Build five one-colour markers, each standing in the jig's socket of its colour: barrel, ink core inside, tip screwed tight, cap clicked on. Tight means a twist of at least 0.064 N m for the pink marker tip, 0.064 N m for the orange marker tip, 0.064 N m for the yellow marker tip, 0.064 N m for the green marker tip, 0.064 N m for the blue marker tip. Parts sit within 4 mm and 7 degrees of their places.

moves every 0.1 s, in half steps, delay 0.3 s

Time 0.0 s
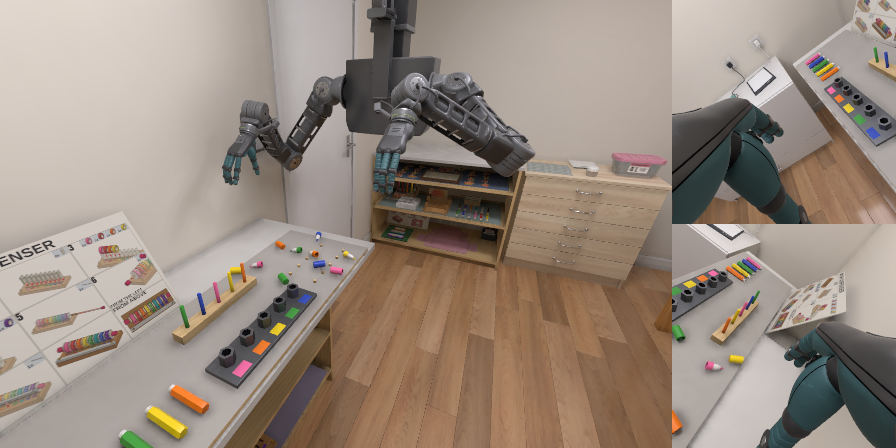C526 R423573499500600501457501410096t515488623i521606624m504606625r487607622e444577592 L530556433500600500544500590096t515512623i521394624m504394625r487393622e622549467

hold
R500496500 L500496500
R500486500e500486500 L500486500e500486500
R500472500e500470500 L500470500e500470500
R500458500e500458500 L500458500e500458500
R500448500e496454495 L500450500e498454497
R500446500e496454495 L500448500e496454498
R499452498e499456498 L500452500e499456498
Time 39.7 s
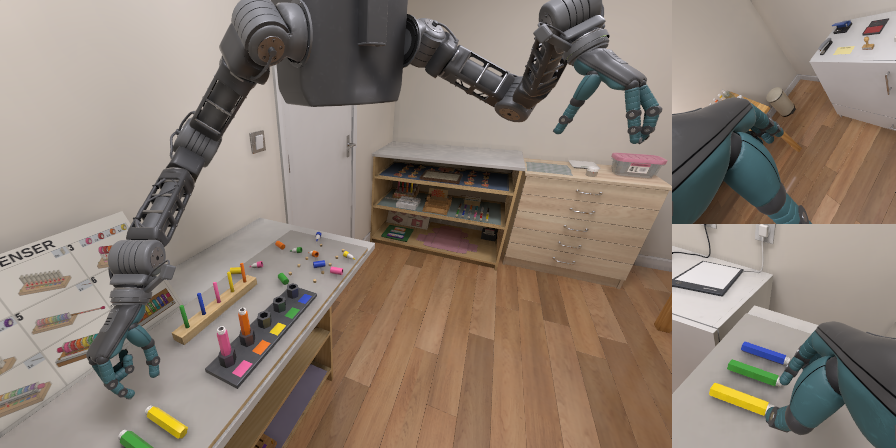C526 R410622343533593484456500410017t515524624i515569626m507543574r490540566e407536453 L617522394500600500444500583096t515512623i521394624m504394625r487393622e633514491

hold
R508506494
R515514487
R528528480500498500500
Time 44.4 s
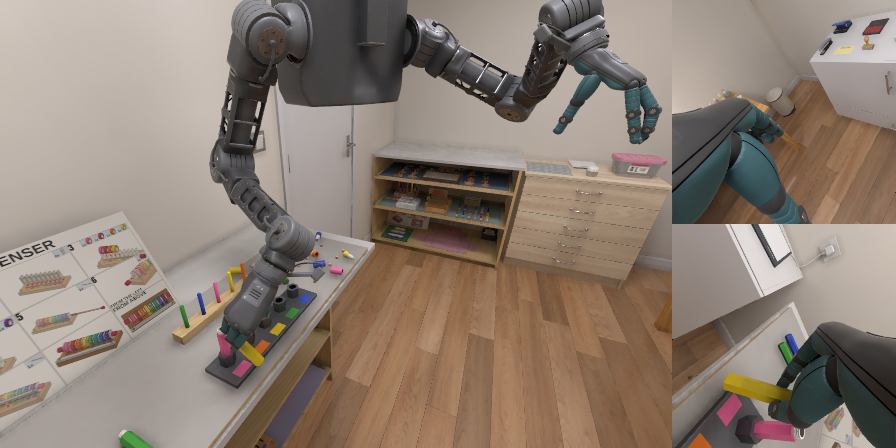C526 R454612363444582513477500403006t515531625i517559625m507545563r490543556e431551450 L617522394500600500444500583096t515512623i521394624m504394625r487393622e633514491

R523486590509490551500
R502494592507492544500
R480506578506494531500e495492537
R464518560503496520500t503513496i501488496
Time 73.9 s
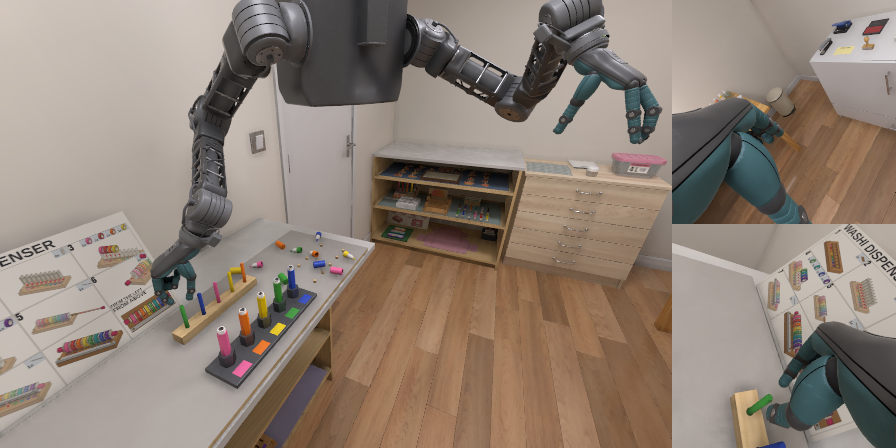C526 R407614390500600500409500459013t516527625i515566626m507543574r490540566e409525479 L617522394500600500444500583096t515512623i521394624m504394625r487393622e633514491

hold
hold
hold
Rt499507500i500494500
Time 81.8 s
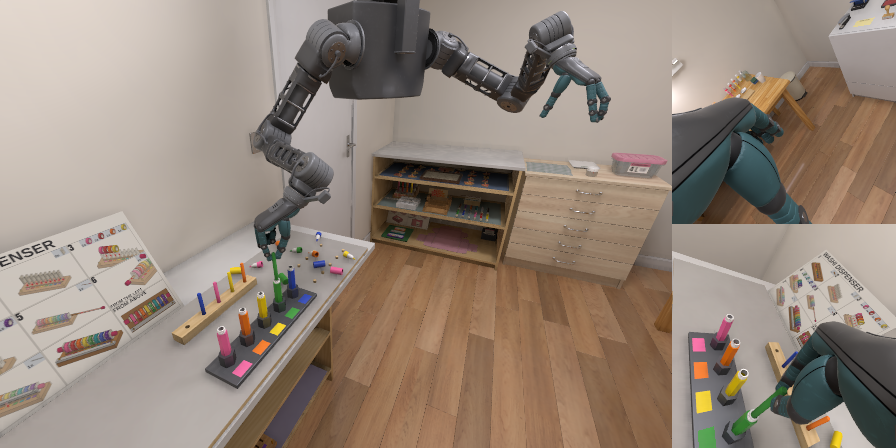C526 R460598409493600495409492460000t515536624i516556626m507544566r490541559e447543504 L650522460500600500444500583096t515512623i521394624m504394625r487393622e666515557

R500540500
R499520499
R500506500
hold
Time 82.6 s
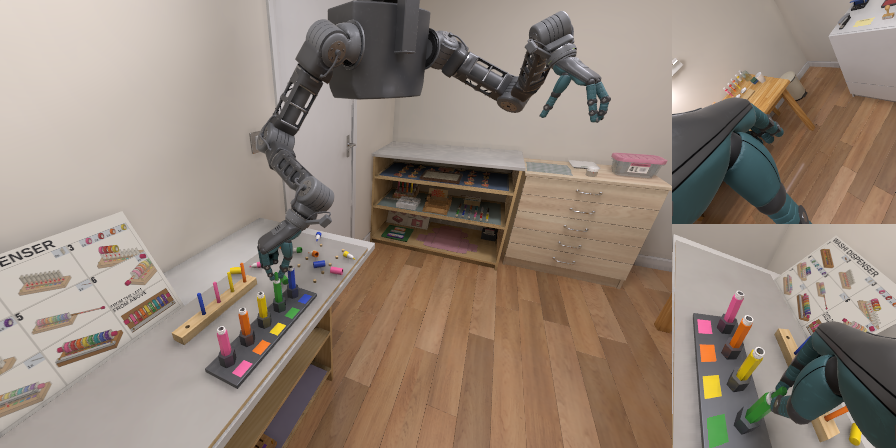C526 R460610410493600495409491460000t515536624i516556626m507544566r490541559e449545504 L650522460500600500444500583096t515512623i521394624m504394625r487393622e666514557

R500500500500494500500t500499500i500501500
R500498500500494500500t500497500i499503500
R500490500t500495499i499505499
R496478501t500490500i499511499m500500502r500499503
R476468499501502499500t500494500i499508499r500499505
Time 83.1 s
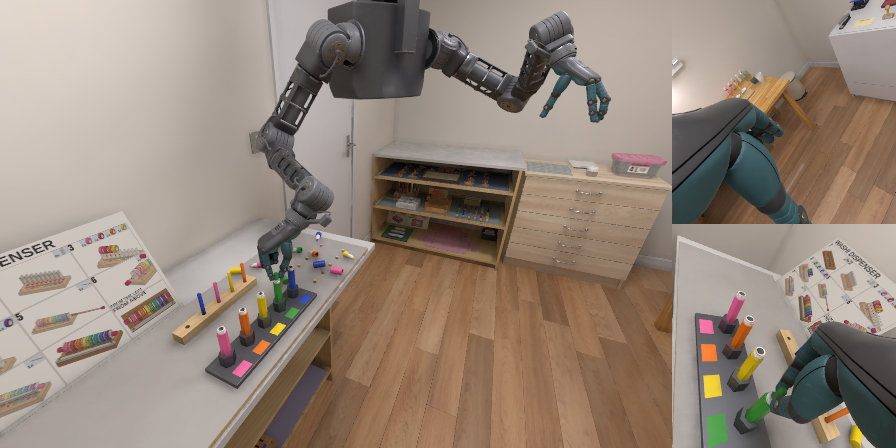C526 R460610410493600495410491457001t515535625i516557627m507544566r490541559e448544504 L650522460500600500444500583096t515512623i521394624m504394625r487393622e666514557

R449464498t500497500m500500502r500499505
R416474491503502497500m500500502r500500504
R394486488504500496500i500499500m500500502e458468506
R380490486504502493500i500499500m500500502e456464502
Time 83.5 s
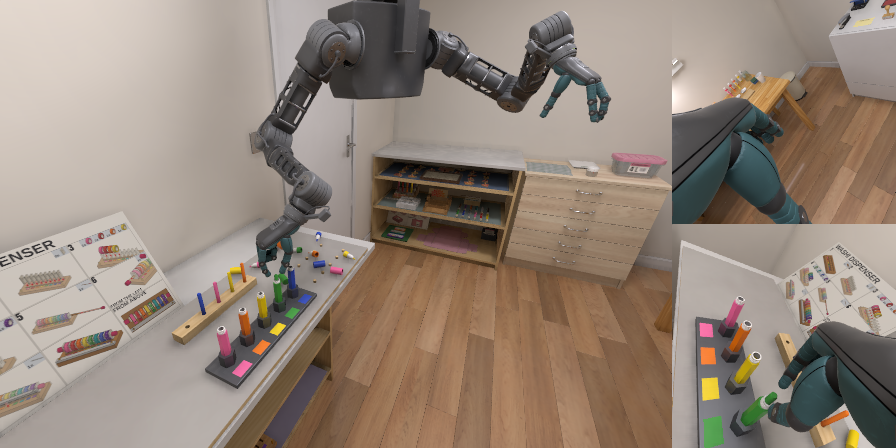C526 R457605410494600495410492457013t515527624i515566625m507544568r490540563e446542505 L650522460500600500444500583096t515512623i521394624m504394625r487393622e666514557

R377490486503502494500m499500502r500500501
R388492486504502496500m499500502
R402496488503500497500m500500502
R421504489501500499500m500500502
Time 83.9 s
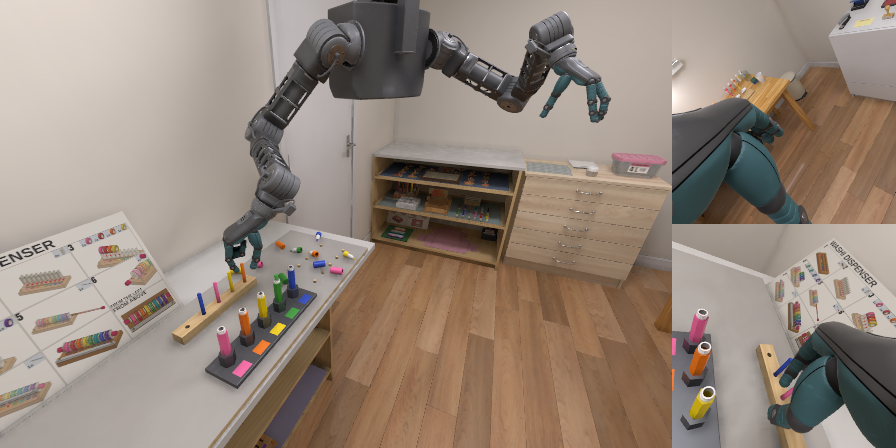C526 R435601407497600498409497458013t515527624i515566625m507544570r490540565e438536506 L650522460499600500444500583096t515512623i521394624m504394625r487393622e666515557

R441518495501502499500m500500502e490488490
R465524496m500500502
R483524497
R497518500
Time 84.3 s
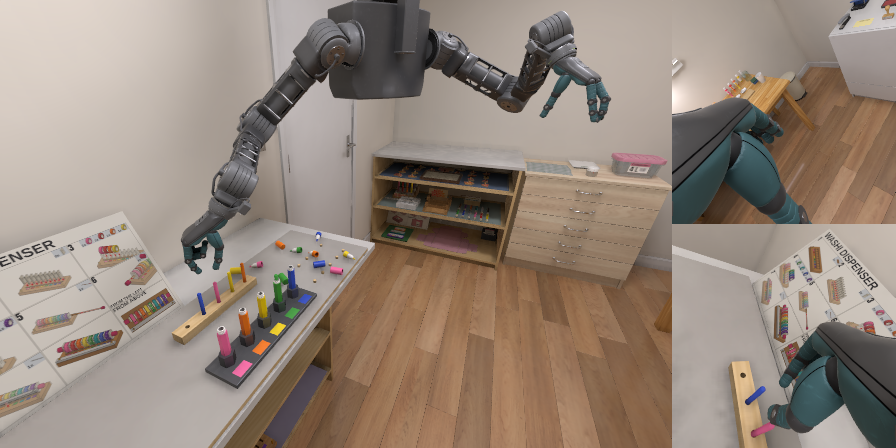C526 R416602405500600500409500458013t515527624i515566625m506544572r490540566e434532504 L650522460499600500444500583096t515512623i521394624m504394625r487393622e666515557

hold
hold
hold
R499514493
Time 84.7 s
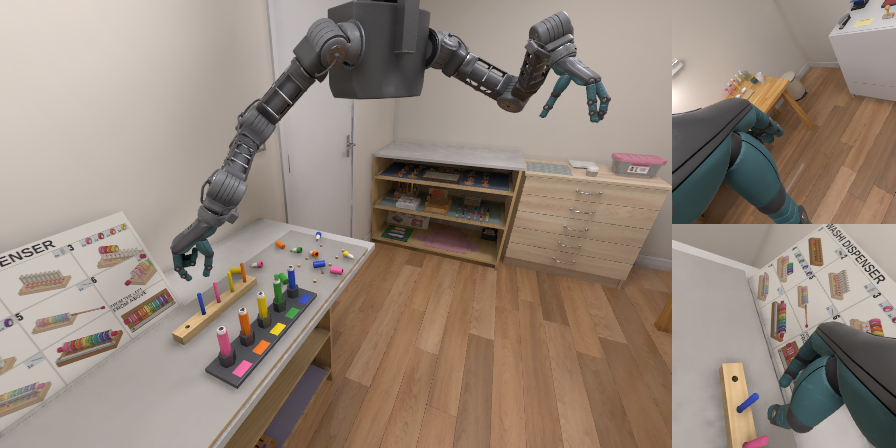C526 R413605405500600500409500459013t515527624i515566625m506544574r490540566e435533503 L650522460500600500444500583096t515512623i521394624m504394625r487393622e666514557

R498530484
R500546480
R500552483
R498546490
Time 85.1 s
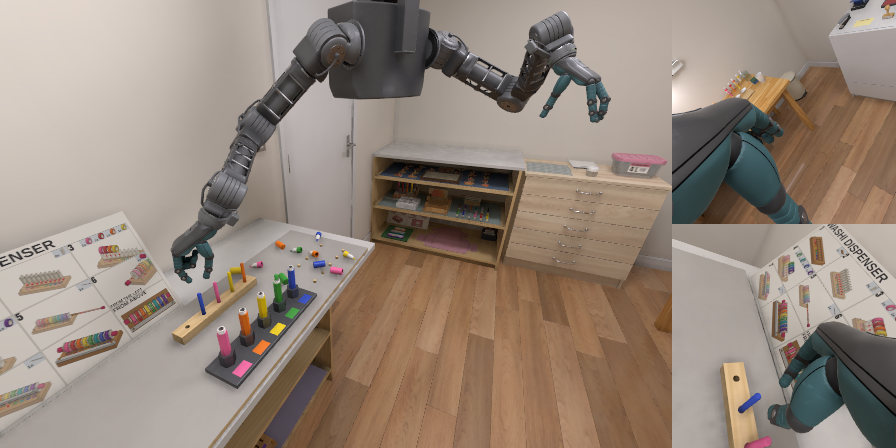C526 R413608403500600500409500459013t515527624i515566625m506544574r490540566e436534501 L650522460500600500444500583096t515512623i521394624m504394625r487393622e666514557

R500532497
R500516500
hold
hold
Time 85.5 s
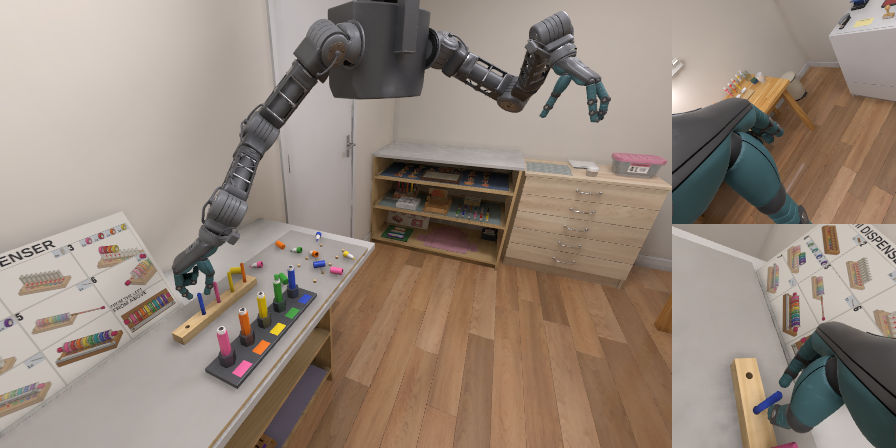C526 R413617401500600500409500459013t515527624i515566625m506544574r490540566e439537497 L650522460500600500444500583096t515512623i521394624m504394625r487393622e666514557

R500500500
Rt500505500i500495500
hold
Ri500495500
Rt500504500i500495500
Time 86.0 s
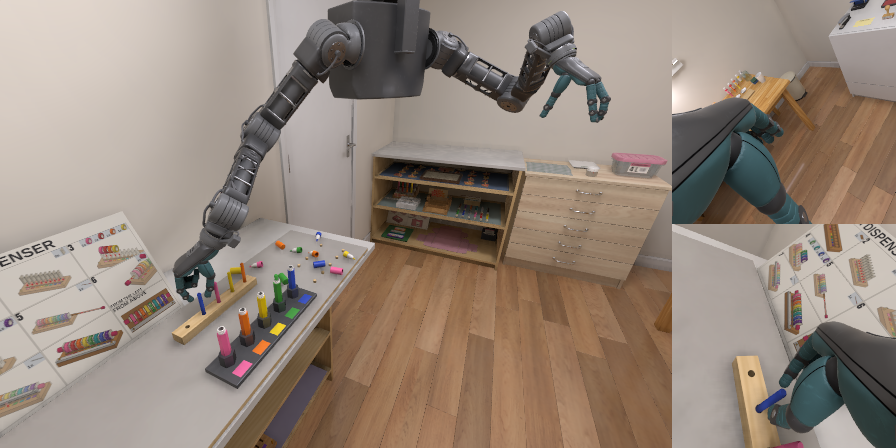C526 R413618401500600500409500459011t515528624i515565625m506544574r490540566e440537496 L650522460500600500444500583096t515512623i521394624m504394625r487393622e666514557

Rt500504500i500495500
Rt500504500i501495500
Rt500504500i501494500
Rt500501499i500498499
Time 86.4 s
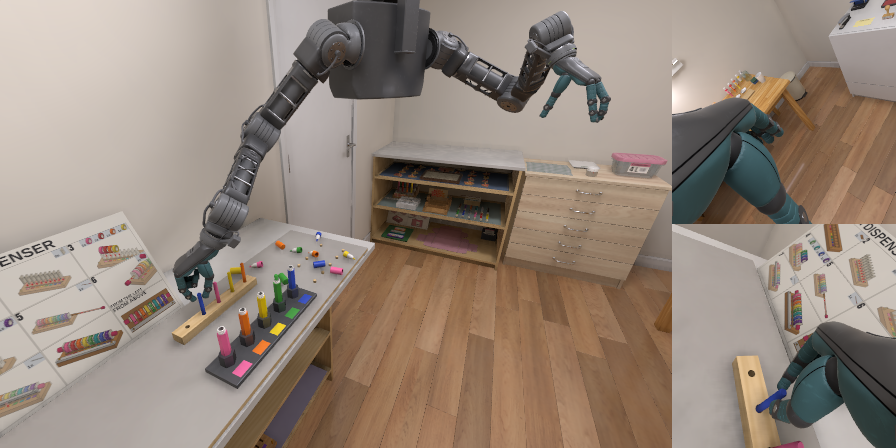C526 R413618401500600500409500459002t515534624i516558626m506544574r490540566e440537496 L650522460500600500444500583096t515512623i521394624m504394625r487393622e666514557

Rt501505498i501494497m500500498r500500498
Rt501506498m500500497r500500497
R500498500t501507498m500500497
R500484500i501495499m500500497r500500497
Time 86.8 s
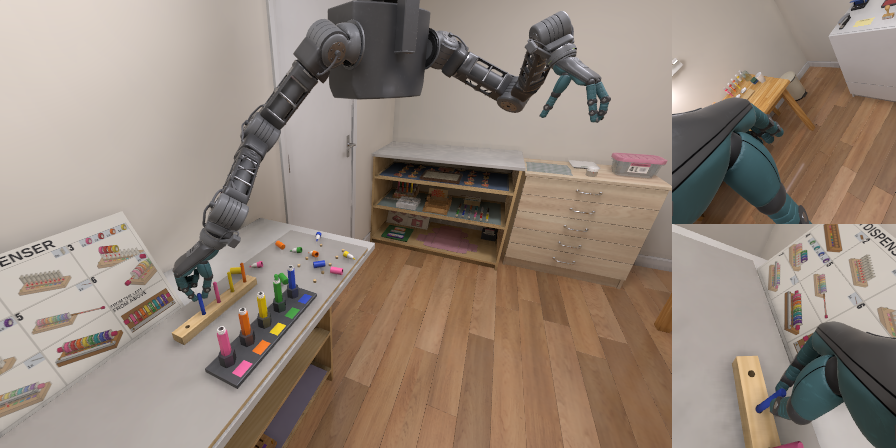C526 R413618401500600500409500459000t515535624i516556625m506544574r490540566e440537496 L650522460500600500444500583096t515512623i521394624m504394625r487393622e666514557

R500464500m500500497r500500497e483486511
R506438503m500500497e476480519
R517420508t500505499m500500497r500501498e475480526
R551422522e485488538
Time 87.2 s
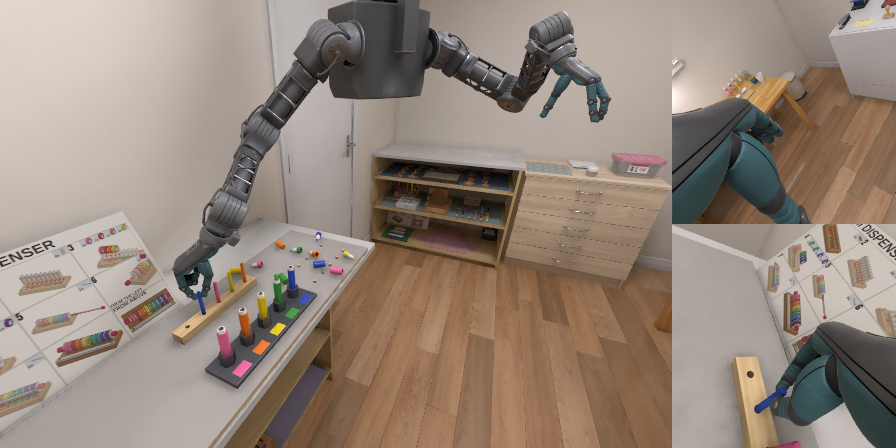C526 R413615401500600500409500459000t515536624i516556626m506544570r490540562e438536497 L650522460500600500444500583096t515512623i521394624m504394625r487393622e666515557

R585432536e496498544
R611446547e506506542
R618452548e512510537
R619458550e516512527
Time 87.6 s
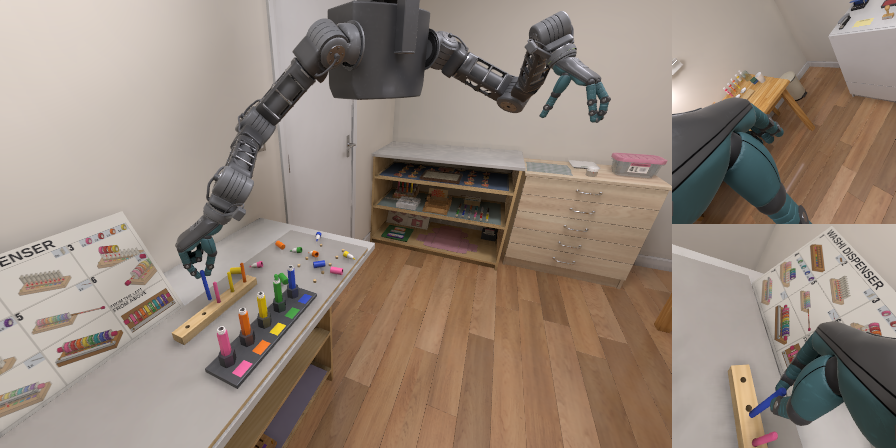C526 R422599405500600500409500459000t515536624i516556626m506544567r490541560e435533505 L650522460499600500444500583096t515512623i521394624m504394625r487393622e666515557

R618458548e517514520
R611462547e517516511
R601466540e517516503
R584480535501502499500e518516498
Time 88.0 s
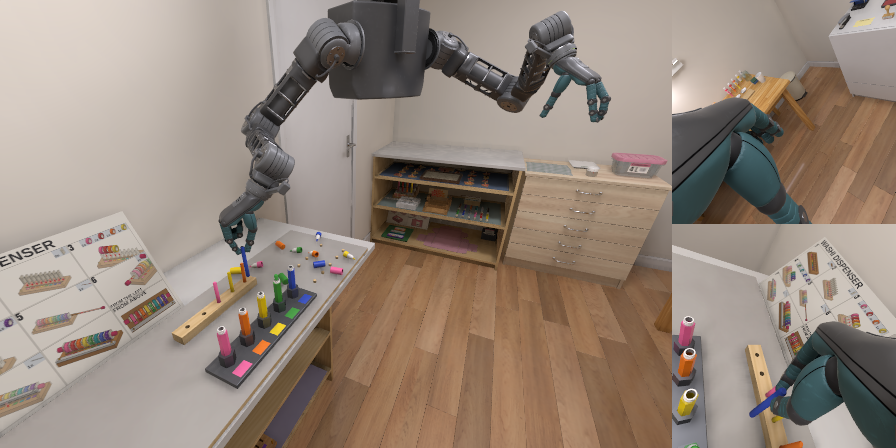C526 R446590415499600500409499459000t515536624i516556626m506544567r490541560e438535511 L650522460500600500444500583096t515512623i521394624m504394625r487393622e666514557

R567496526e517516497
R541514515
R521524507
R506518503
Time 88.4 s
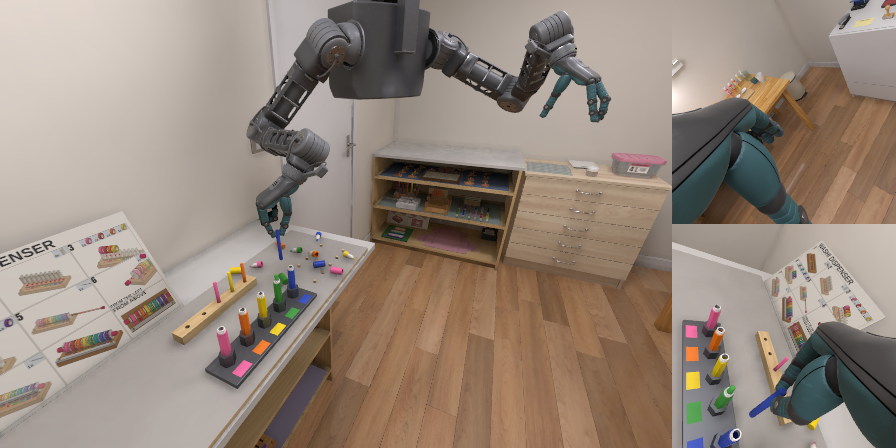C526 R464585422500600500409500460000t515536624i516556626m507544567r490541560e441538511 L650522460500600500444500583096t515512623i521394624m504394625r487393622e666515557

R501508501
hold
hold
Rt502506498r500500499
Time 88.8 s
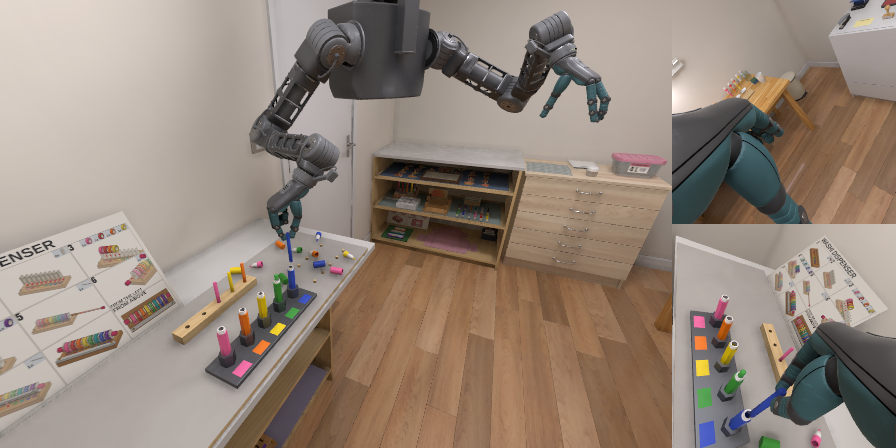C526 R467589423500600500408500460000t515536624i516556626m507544567r490541560e443540511 L650522460500600500444500583096t515512623i521394624m504394625r487393622e666515557

R503502500499500501500
R504506499497500503500
R506508500497500503500
R503508500497500503500
R499510501t500505499i501494498
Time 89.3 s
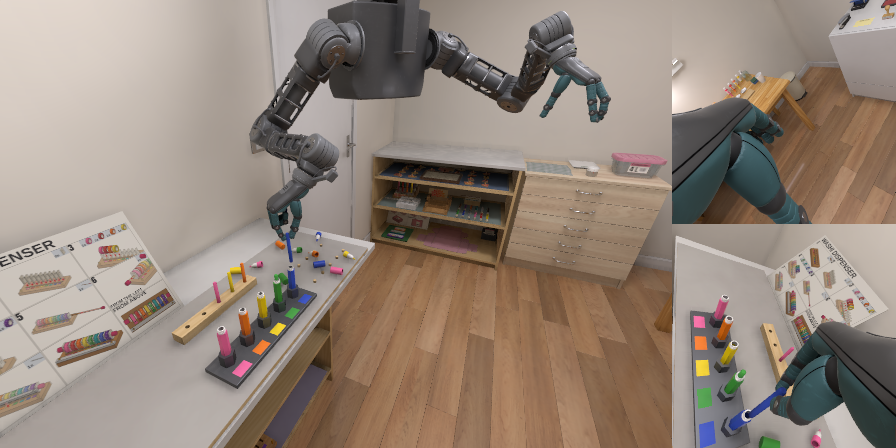C526 R467589423499600500408499460000t516536624i516556626m507544567r490541559e443540511 L650522460500600500444500583096t515512623i521394624m504394625r487393622e666515557

R496510501
R496510501
R496510501
R497512500
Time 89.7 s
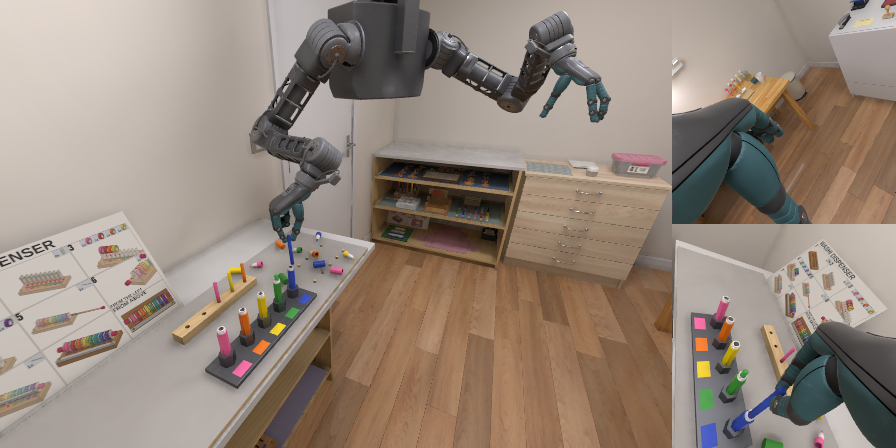C526 R467591423498600498409497460000t516536624i517556626m506544567r490541559e443540512 L650522460500600500444500583096t515512623i521394624m504394625r487393622e666515557

R500510500
R501506499
hold
hold
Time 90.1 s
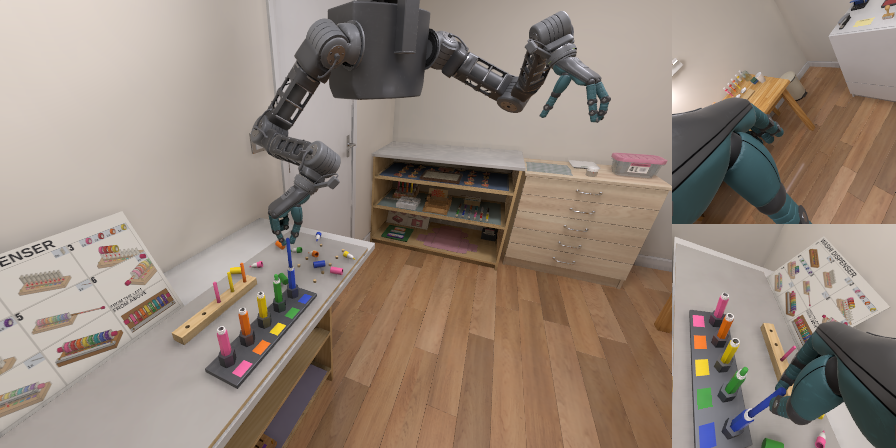C526 R466593423498600498409497460000t516536624i517556626m506544567r490541559e443540512 L650522460500600500444500583096t515512623i521394624m504394625r487393622e666515557

hold
R500512500
R500526500
R501542501e504502499
R501552501
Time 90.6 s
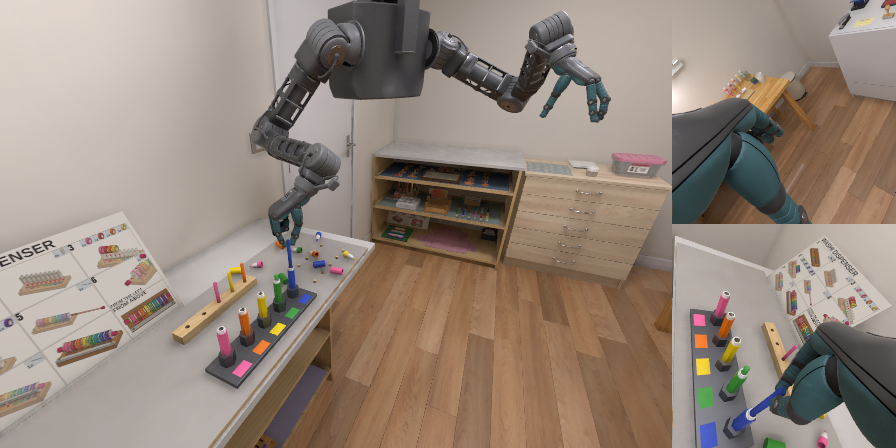C526 R467594423498600498409497460000t516536624i517556626m506544567r490541559e444540512 L650522460500600500444500583096t515512623i521394624m504394625r487393622e666515557

R500552500
R501548499
R501536499
R500524500
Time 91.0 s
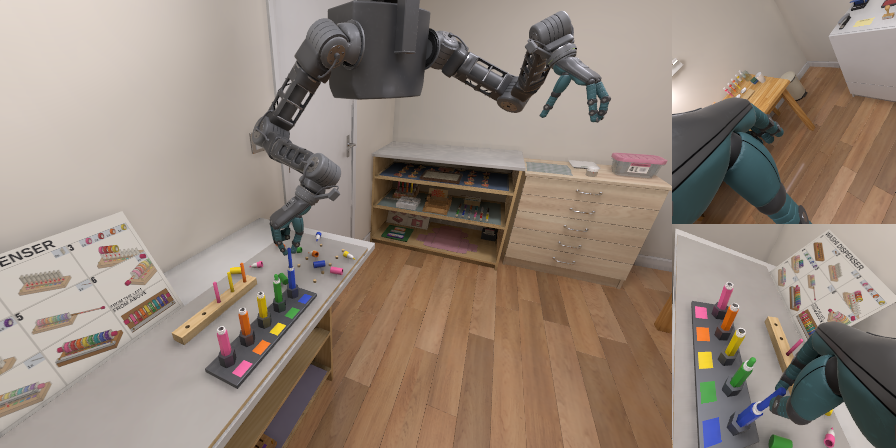C526 R466603423498600498409497460000t516536624i517556626m506544567r490541559e445541512 L650522460500600500444500583096t515512623i521394624m504394625r487393622e666514557

R500512500
R500504500
hold
hold
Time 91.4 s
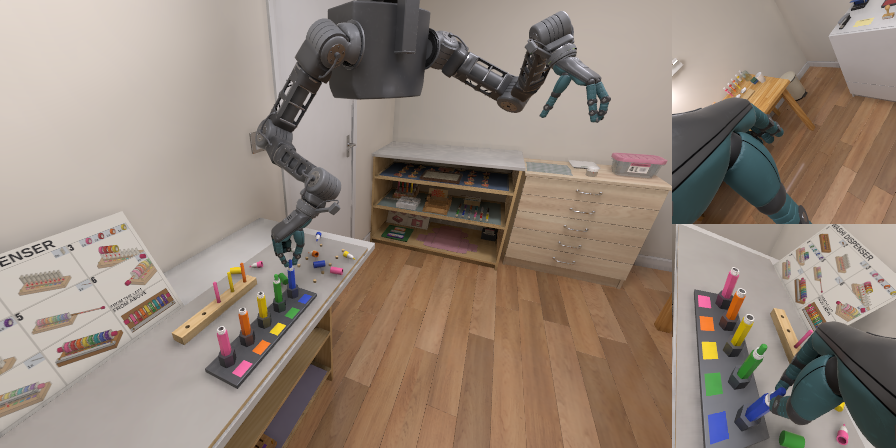C526 R467609423498600498409497460000t516536624i517556626m506544567r490541559e447543512 L650522460500600500444500583096t515512623i521394624m504394625r487393622e666514557

R500500500500502500500t500503499i500497499
R500500500500504500500t501500500i500499500
R500500500500506500500t500498500i500502500
R500498500500506500500t500496500i500504500
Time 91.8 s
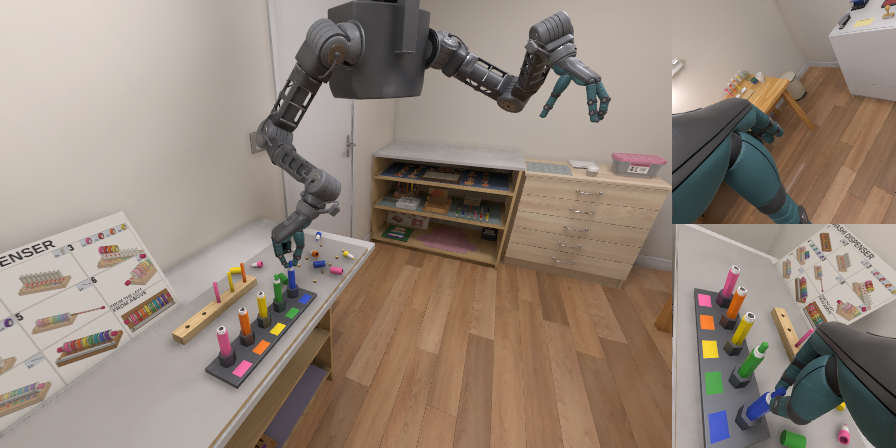C526 R467610423498600498409497460000t516536624i517556626m506544567r490541559e447543512 L650522460500600500444500583096t515512623i521394624m504394625r487393622e666514557

R500488500t499492500i499510500m500500502r500500502
R493476499500502500500i499509500r500499504
R473464496500506500500t500496500i499505500m500501503r500499505e482488502
R449460492501510499500m500500502r500499505e477484500
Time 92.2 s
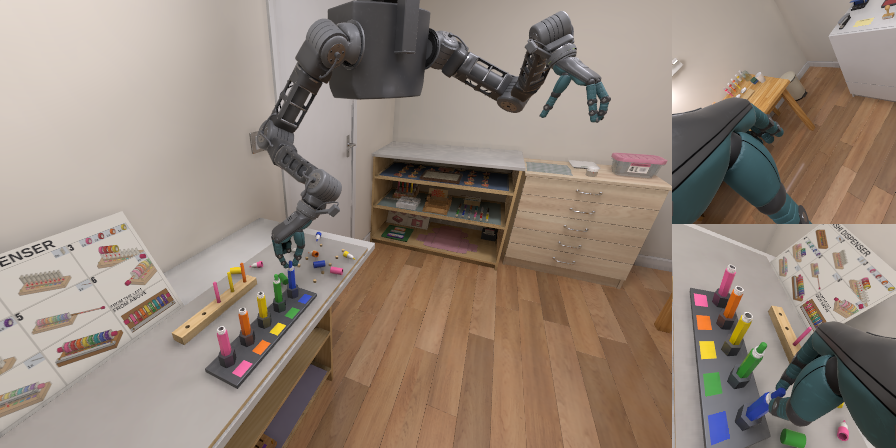C526 R467609423498600498407497463004t516533624i516559626m506544567r490541559e448543512 L650522460500600500444500583096t515512623i521394624m504394625r487393622e666515557

R418468487501516499500t500501500m500500502e477484500
R397482483501520499500m500500502e482486499
R382492480501524499500m500500502e483488495
R382498480501524499500m500500502e486488489
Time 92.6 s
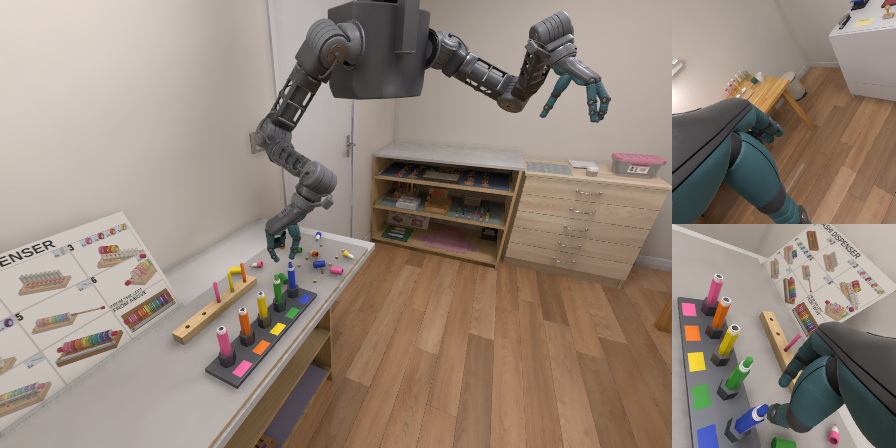C526 R460602422498600498405498468013t515527624i515566626m507544570r490540565e444541512 L650522460499600500444500583096t515512623i521394624m504394625r487393622e666515557

R390498481501522499500e487490485
R402498483500518500500m500500502e487490482
R419506485500512500500
R438516489500508500500
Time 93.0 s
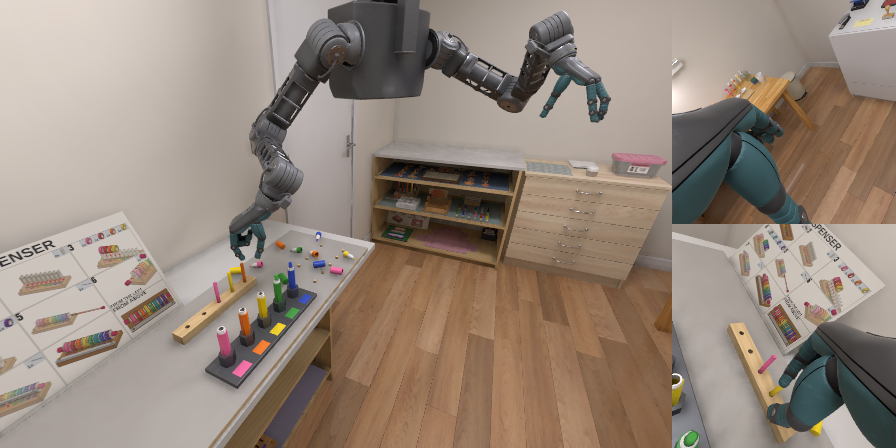C526 R436601418499600500401499484012t515528624i515566626m507544572r490540566e441538510 L650522460499600500444500583096t515512623i521394624m504394625r487393622e666514557

R463524495500504500500m500499501
R483526497
R497518500
hold
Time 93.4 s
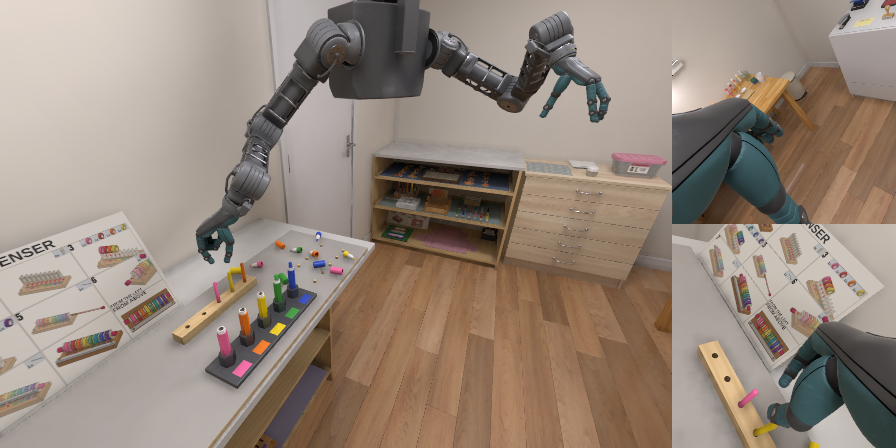C526 R421602416500600500400500492012t515528624i515566626m507544574r490540566e440538507 L650522460499600500444500583096t515512623i521394624m504394625r487393622e666515557

hold
R500500500
R499502499
R499514493
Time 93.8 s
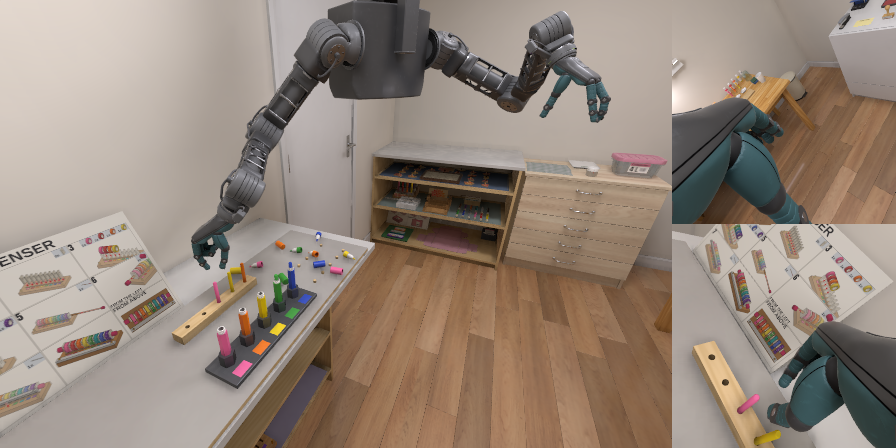C526 R420605415500600500400500492011t515528624i515566626m507543574r490540566e440538507 L650522460500600500444500583096t515512623i521394624m504394625r487393622e666515557

R496530487
R496546484
R494554486
R497546492
R500532497e504504487
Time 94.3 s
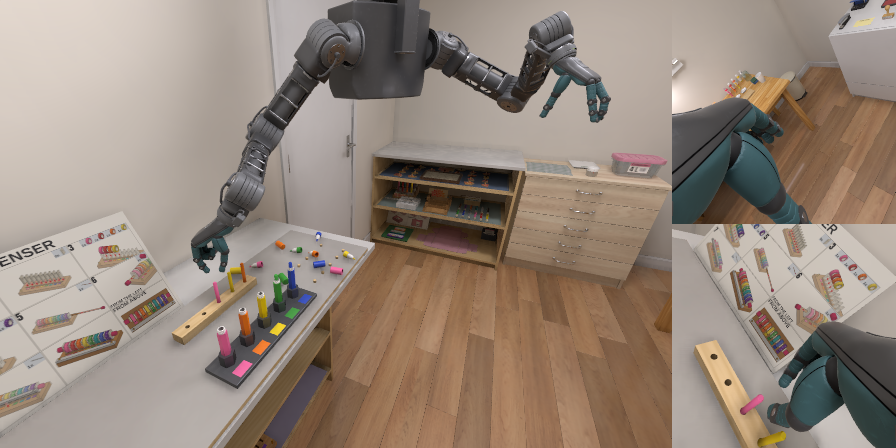C526 R419610414500600500400500492011t515528624i515566626m507543574r490540566e442539504 L650522460500600500444500583096t515512623i521394624m504394625r487393622e666515557

R500516500
hold
R500500500
hold
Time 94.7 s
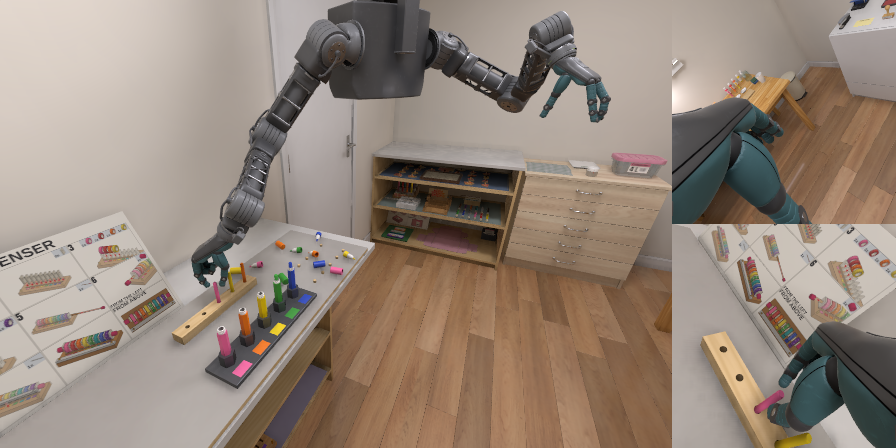C526 R419618412500600500400500492011t515528624i515566626m507543574r490540566e444541501 L650522460500600500444500583096t515512623i521394624m504394625r487393622e666515557

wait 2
Rt500505500i500494500
hold
Rt500505500i501494500
Rt500505500i501493500
Rt500504500i501494500
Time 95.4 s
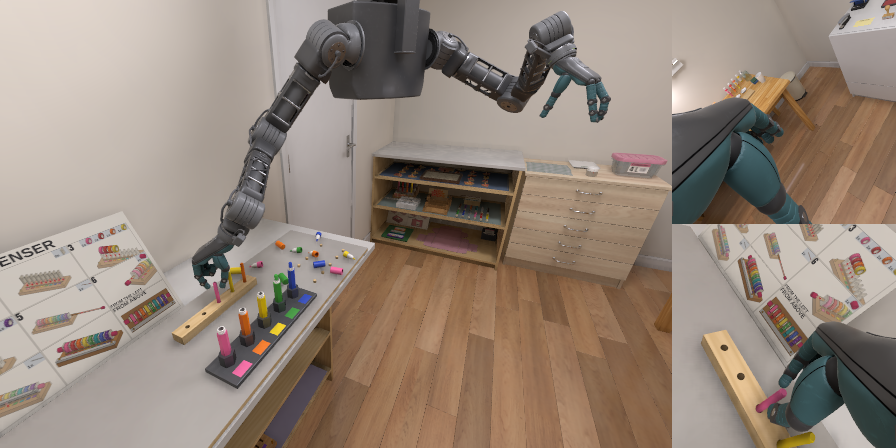C526 R419618412500600500400500492008t515530624i515563626m507543574r490540566e444541501 L650522460500600500444500583096t515512623i521394624m504394625r487393622e666515557

Rt500505500i501493500
Rt500503499i500496499
Rt500506498i501493497m500500497r500501498
R500492500r500500497
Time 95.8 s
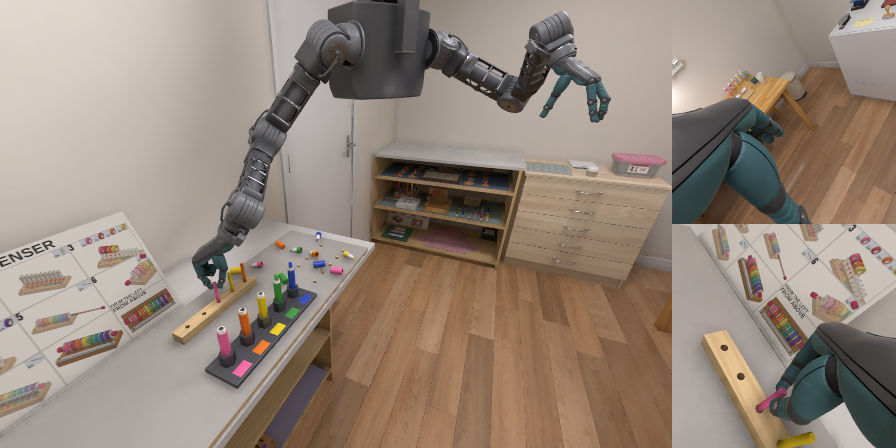C526 R419618412500600500400500492000t515535625i516557626m507543574r490540566e444541501 L650522460500600500444500583096t515512623i521394624m504394625r487393622e666515557

R500478500t500509498i501492498m500500497r500500497
R500456500m500500497r500500497
R503436497
R510424476t501507498m500500497r500501498
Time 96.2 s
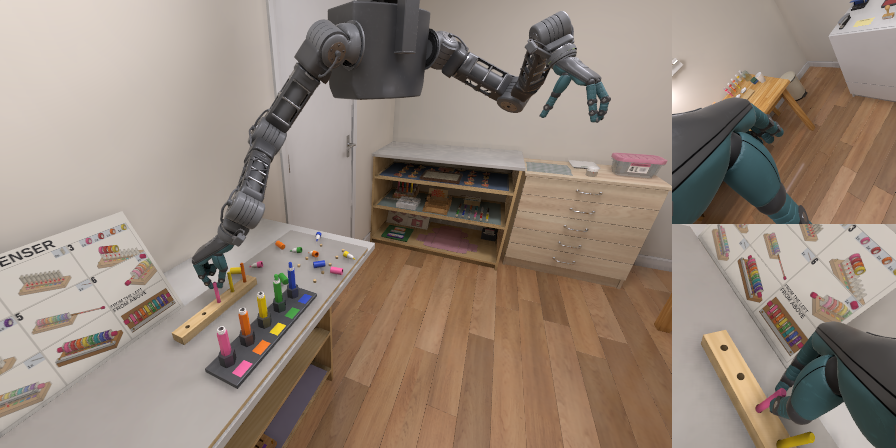C526 R419617412500600500400500492000t515535625i516555626m507543572r490540563e443540502 L650522460500600500444500583096t515512623i521394624m504394625r487393622e666515557

R524424445e493490456
R537430416e502492424
R546442402m500501498r500501498e513492404
R549450396e524492395
